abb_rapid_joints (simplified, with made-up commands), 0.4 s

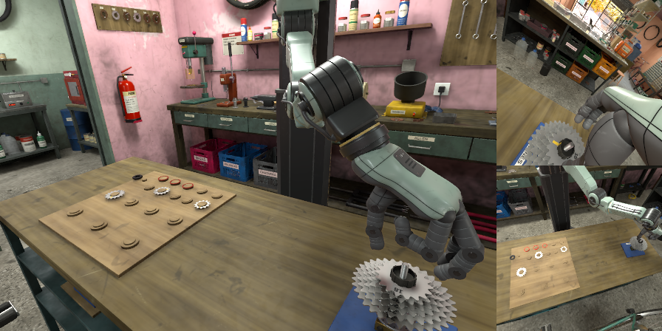R joints -16 56 51 30 -83 -51, 773 316 178, 0 2 -100, 35 94 2, 66, tips 19 13 149, 31 99 150, 8 99 150, -13 48 80. Torso joints 645. Base. Camera 1150 226 450, -86 -36 -37, -36 93 -5
MoveAbsJ [-15.7,55.5,51.4,30.5,-83.3,-50.8], v10, fine, tool0;
g_MoveTo 66.5;
Set_thumb [19.4,13.3,148.6];
Set_index [30.9,98.8,149.9];
Set_middle [8.2,98.8,149.5];
Set_ring [-13.4,48.3,79.9];
Set_torso [645.1];
Set_base [0.0,0.0,0.0];

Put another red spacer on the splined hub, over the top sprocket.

MoveAbsJ [-15.7,55.9,51.5,30.5,-83.9,-50.5], v20, fine, tool0;
Set_thumb [19.4,13.4,148.6];
Set_index [30.9,98.7,149.9];
Set_middle [8.2,99.0,149.6];
Set_ring [-13.4,48.3,80.0];
